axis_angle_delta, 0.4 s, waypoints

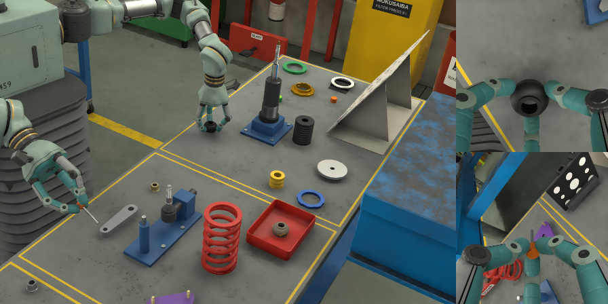R 593 -178 243, 90 8 -44, -40 -27 -88, 8, tips 0 -11 146, 10 7 146, -11 6 146. L 355 477 28, 0 0 -100, 93 36 0, 37, tips 0 23 147, 24 -14 146, -24 -14 146. Base. Camera 1343 -671 995, -51 64 -57, 75 66 7

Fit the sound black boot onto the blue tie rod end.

right position: 0.0 0.0 0.0; rotation: 0.99 -0.16 0.01 0.1; gripper: 0.0; thumb: 0.0 1.0 -0.5; index: -1.9 -0.7 -1.1; middle: 1.9 -0.9 -1.2
left position: 1.9 -3.7 6.0; rotation: 0.64 0.75 -0.17 0.1; gripper: 2.2; thumb: 0.0 -1.2 -0.5; index: -1.5 0.9 -0.6; middle: 1.5 0.8 -0.6
base: 0.0 0.0 0.0
